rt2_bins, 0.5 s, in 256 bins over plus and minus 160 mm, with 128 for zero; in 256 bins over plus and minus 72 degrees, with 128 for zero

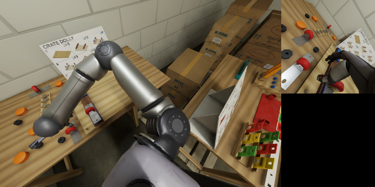R 470 34 108, 0 -1 -100, 96 -27 0, 46, tips 12 10 105, 20 69 106, 5 68 106, -9 34 56. Base. Head -54 57. Camera 92 -57 594, 31 -44 -84, -81 -58 0

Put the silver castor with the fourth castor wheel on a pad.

0 132 152 107 128 128 129 110 128 128 128 128 128 128 128 128 128 128 128 128 128 128 128 128 128
